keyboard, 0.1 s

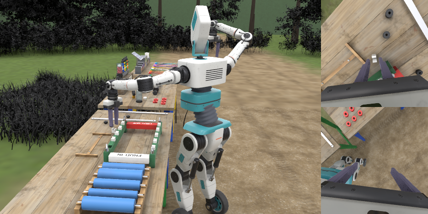R 431 294 2416, 0 100 0, 77 0 64, 128. L -294 658 1755, 1 100 0, 59 -1 80, 34. Base. Camera 721, 0 29 96, 100 -1 0

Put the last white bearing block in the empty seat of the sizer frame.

-
